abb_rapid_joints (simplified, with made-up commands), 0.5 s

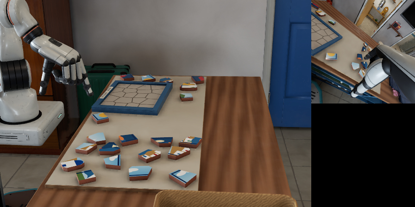R joints 61 -19 122 17 73 -95, 370 -269 188, 0 0 -100, 100 0 0, 97, tips 21 -16 175, 22 143 178, 9 62 110, -14 57 96, -31 54 90. Torso joints 385. Base. Camera 847 -1635 697, -13 92 -37, 99 12 -3
MoveAbsJ [60.8,-18.9,121.6,16.6,73.2,-94.5], v10, fine, tool0;
g_MoveTo 97.0;
Set_thumb [21.4,-15.7,175.2];
Set_index [21.8,143.2,177.9];
Set_middle [8.6,62.0,110.0];
Set_ring [-14.5,56.8,95.9];
Set_little [-31.1,54.0,89.6];
Set_torso [384.6];
Set_base [0.0,0.0,0.0];

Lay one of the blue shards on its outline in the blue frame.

MoveAbsJ [58.5,-14.6,123.9,21.6,59.5,-85.4], v150, fine, tool0;
g_MoveTo 71.6;
Set_thumb [21.6,3.7,176.4];
Set_index [21.9,126.5,178.3];
Set_middle [8.5,61.3,106.2];
Set_ring [-13.7,56.9,94.0];
Set_little [-29.8,55.4,85.0];
